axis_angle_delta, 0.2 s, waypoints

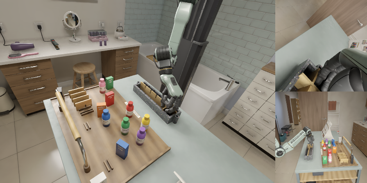R 485 303 63, 23 -1 -97, 5 100 0, 19, tips 20 38 149, 31 78 150, 9 74 150, -14 49 80. Base. Camera 966 550 527, -57 -55 -61, -75 65 12

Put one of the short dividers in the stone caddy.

position: 0.3 -0.4 3.1; rotation: -0.46 -0.15 0.87 0.1; gripper: 1.8; thumb: 0.0 0.0 0.0; index: 0.0 -0.3 0.0; middle: 0.0 0.1 0.0; ring: 0.0 0.0 0.0
base: 0.0 0.0 0.0
